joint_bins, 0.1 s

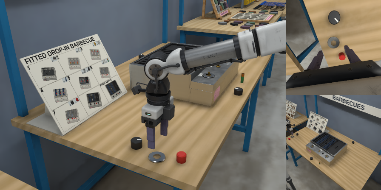R joints -86 94 110 73 81 72 16, 625 478 76, 0 1 -100, -2 -100 -1, 69. Torso joints 671. Base. Camera 312 1115 543, 45 -79 -42, -87 -49 -2

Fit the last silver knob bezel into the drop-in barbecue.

129 126 129 127 129 127 128 161 128 128 128 128
